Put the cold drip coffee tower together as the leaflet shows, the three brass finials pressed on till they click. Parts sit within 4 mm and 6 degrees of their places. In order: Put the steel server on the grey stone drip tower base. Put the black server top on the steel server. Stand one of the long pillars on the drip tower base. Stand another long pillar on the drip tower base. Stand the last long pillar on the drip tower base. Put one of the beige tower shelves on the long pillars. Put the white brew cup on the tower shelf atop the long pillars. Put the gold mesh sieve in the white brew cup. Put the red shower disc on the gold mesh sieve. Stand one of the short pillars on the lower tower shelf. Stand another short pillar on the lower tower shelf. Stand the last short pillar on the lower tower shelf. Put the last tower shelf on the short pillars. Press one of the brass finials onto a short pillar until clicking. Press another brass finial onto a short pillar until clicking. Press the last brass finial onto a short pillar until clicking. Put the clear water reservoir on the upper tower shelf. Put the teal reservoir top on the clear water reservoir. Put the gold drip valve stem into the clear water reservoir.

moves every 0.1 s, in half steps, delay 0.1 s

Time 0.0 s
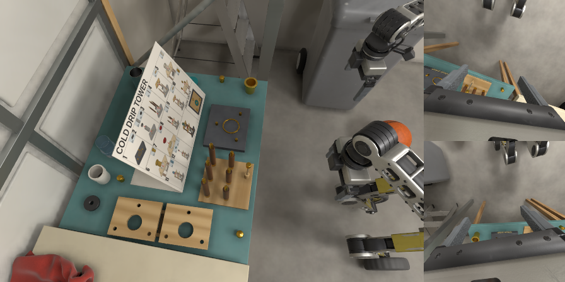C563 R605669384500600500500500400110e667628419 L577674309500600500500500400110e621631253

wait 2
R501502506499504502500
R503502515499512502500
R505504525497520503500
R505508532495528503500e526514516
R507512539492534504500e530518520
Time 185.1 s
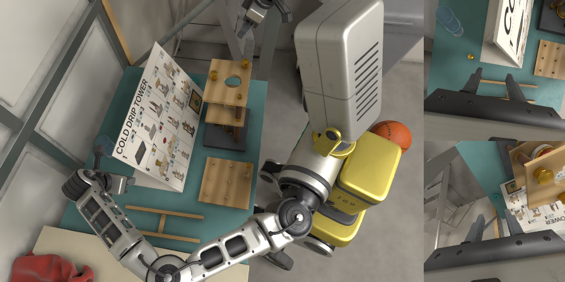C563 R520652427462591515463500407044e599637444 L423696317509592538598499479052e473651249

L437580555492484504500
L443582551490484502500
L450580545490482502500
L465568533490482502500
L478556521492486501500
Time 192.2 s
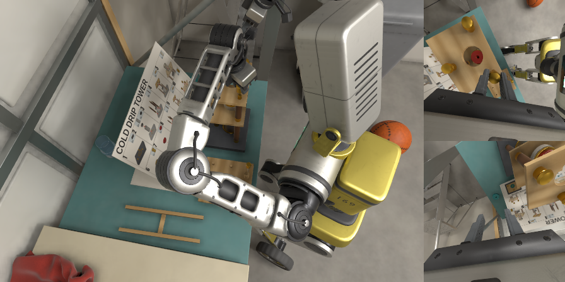C563 R520652427462591515463500407044e599637444 L516653370520596517565500424024e483616293

hold
L500502500
hold
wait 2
L501504498
L501508498499500502500
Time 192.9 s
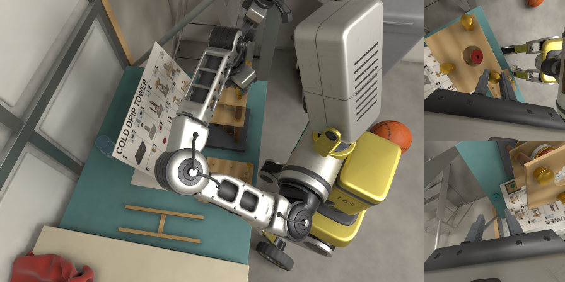C563 R520652427462591515463500407044e599637444 L516654369520596517565500424024e483617293

L501512498
L503512500
L500510500
L500510500
L500512500
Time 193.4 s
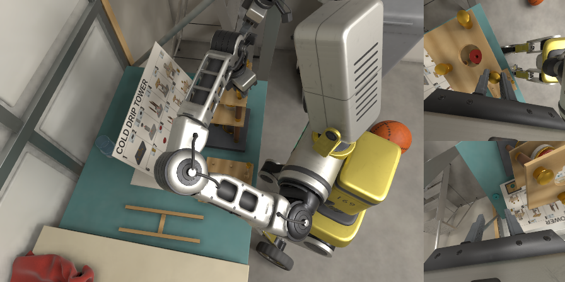C563 R520652427462591515463500407044e599637444 L517657369520597517565500424024e482617293

L500512500
L500510500
L500508500
hold
hold
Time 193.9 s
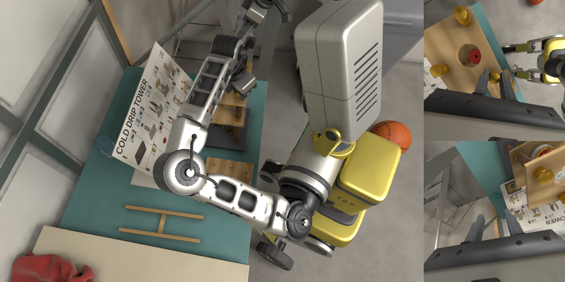C563 R520652427462591515463500407044e599637444 L517660369520597517565500424024e481618293

hold
L499508502
L499518502
L498522499
L498524499
L500514500
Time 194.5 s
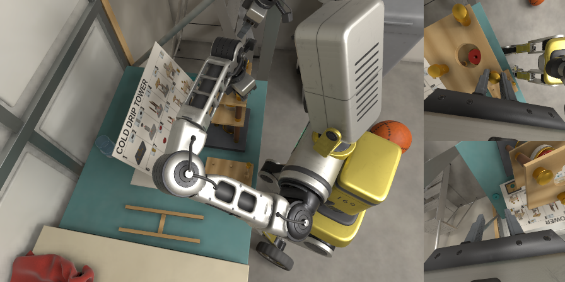C563 R520652427462591515463500407044e599637444 L517661369520596518565501424024e481619293

L500502500
L500500500
hold
L498500499500500500500
hold
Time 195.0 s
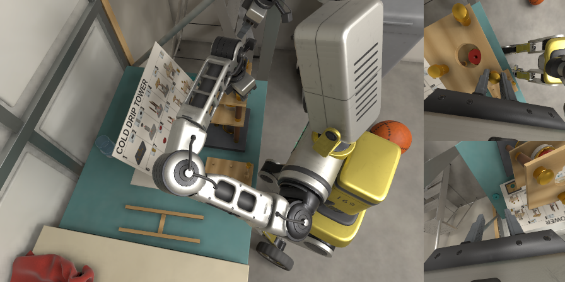C563 R520652427462591515463500407044e599637444 L517661369520597517565500424024e481619293

L500500500500500500520
Le504492498
hold
hold
L500496500
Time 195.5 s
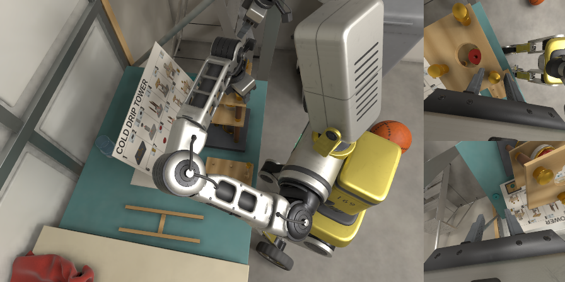C563 R520652427462591515463500407044e599637444 L517661369520596517565500424044e481618293

L500484500
L499468502
L492460501501498498500
L480460499503494497500
L454466496505488494500
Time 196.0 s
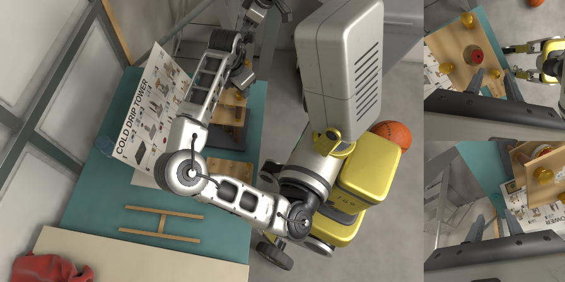C563 R520652427462591515463500407044e599637444 L515654369520596518566500425044e482617293

L429474496509482492500
L407486496510476490500
L397498496512474489500
L392506497513474490500e477530458
L392512497513474490540e482528462
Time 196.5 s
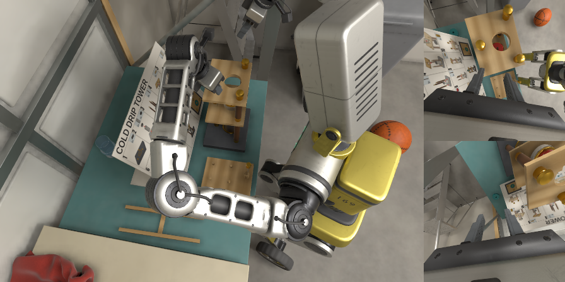C563 R520652427462591515463500407044e599637444 L493650368524592531579500439044e477622284

L393514495515474491500
L392516497515474491500
L390514495516472493500
L390514495516472493500
L391514494517472495500
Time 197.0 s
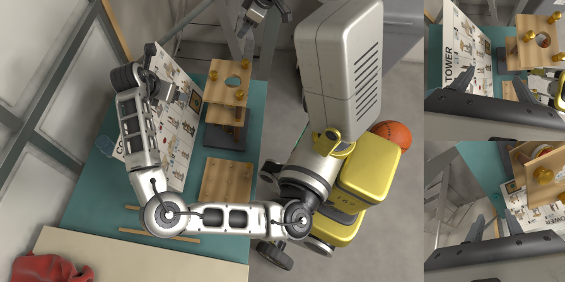C563 R520652427462591515463500407044e599637444 L463654367521584550592500461084e473631276

L390516495517472495500
L390514495517472495500
L389514494518470497500e493520499
L390516493520470498500e493522499
L391524494518470500500e492524506
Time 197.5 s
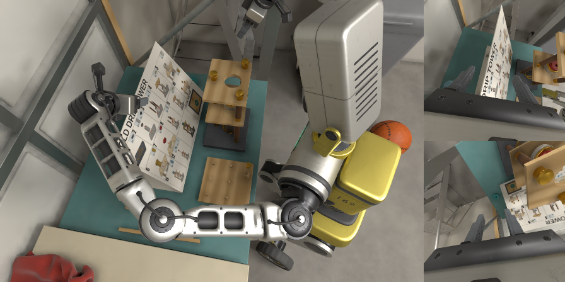C563 R520652427462591515463500407044e599637444 L432658365509574567599500487084e470638274

L396536495517470501500
L401548494517472501500
L411562492514476501500
L420572494514480501500
L430582494513480503500
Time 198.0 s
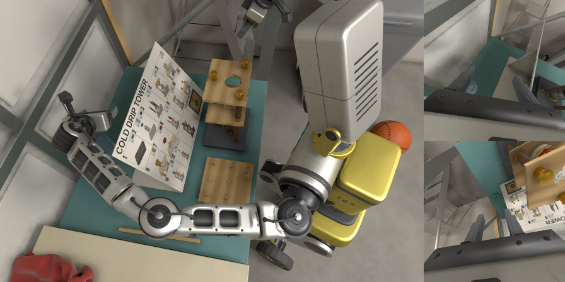C563 R520652427462591515463500407044e599637444 L406671363491563577599500512084e467647277

L438590493513480503500
L448594497515478504500
L457596499516476505500
L468592497516476505500
L480584496513476506500
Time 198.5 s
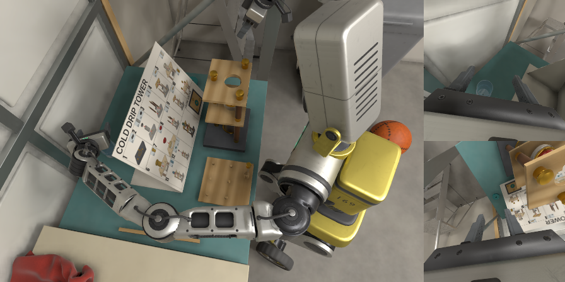C563 R520652427462591515463500407044e599637444 L391696362473551581595500532084e466663277

L488564498512480505500
L494544498507486504500
L497528500
L502518501502498501500
L502510501
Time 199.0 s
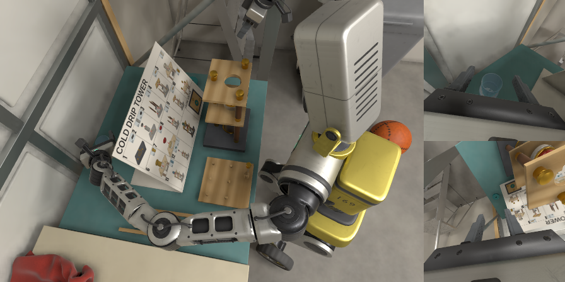C563 R520652427462591515463500407044e599637444 L388710362460544581590500544084e467674274

hold
hold
hold
L500514500
L500530500
L500546500
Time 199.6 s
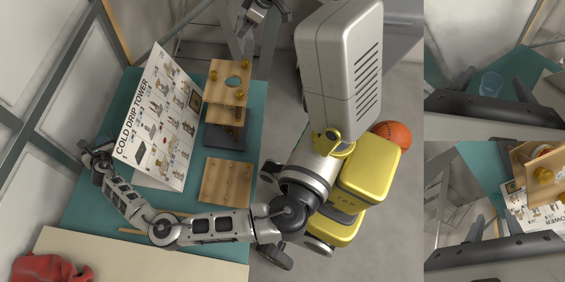C563 R520652427462591515463500407044e599637444 L389711362460544581590500544084e467675274

L500554500
L500548500
L500532500
L500516500
hold
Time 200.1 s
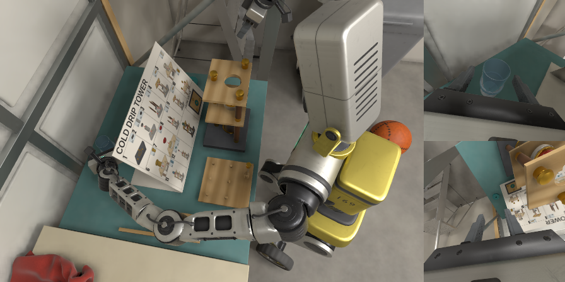C563 R520652427462591515463500407044e599637444 L389723362460544581590500544084e468683277

hold
L500498500500500497460
L500498500500500497460
L500500500500500500460
L500502500500500500460
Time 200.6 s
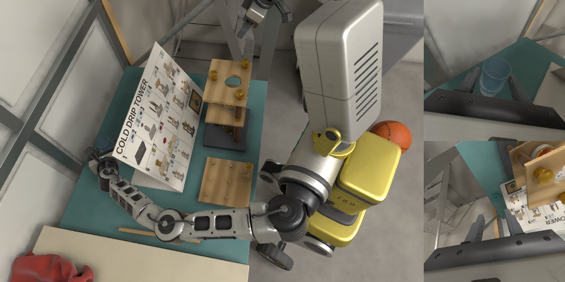C563 R520652427462591515463500407044e599637444 L389724362461544581590499544052e468683278

L500500500500500500490
L500500500500500500490
L500500500500500500490
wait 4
L500486500
L500470500
L500454500500504500500
